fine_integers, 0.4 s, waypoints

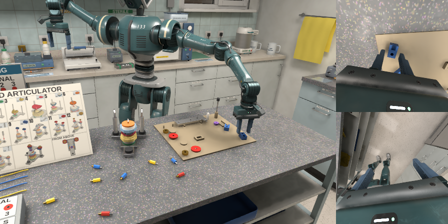R 375 -301 341, 0 0 -100, 0 -100 0, 110. L 324 713 46, -2 1 -100, 53 -85 -2, 39. Base. Camera 1385 765 600, -84 -35 -43, -40 92 3
37479,-30058,34149,-31400,-9,-2,11000,32362,71253,4580,-30077,-8611,258,3886,0,0,0

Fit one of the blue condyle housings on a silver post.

37508,-30045,34141,-31401,-9,4,11000,32537,71148,2461,-30046,-8612,116,3886,8,0,0
